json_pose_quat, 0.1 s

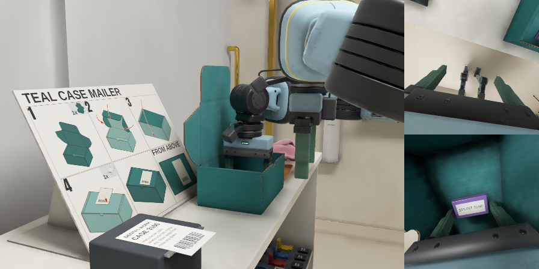R 615 -118 25, 1 -1 -100, 100 -6 1, 79. L 460 109 140, 0 0 -100, 0 -100 0, 110. Base. Camera 399 792 295, 34 -93 -16, -94 -34 0
{"right": {"position": [0.615, -0.118, 0.025], "rotation": [0.006, 0.728, 0.686, -0.001], "gripper": 0.079}, "left": {"position": [0.460, 0.109, 0.140], "rotation": [0.000, 1.000, 0.001, 0.000], "gripper": 0.110}, "base": [0.000, 0.000, 0.000]}

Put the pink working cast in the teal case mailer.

{"right": {"position": [0.615, -0.118, 0.041]}}
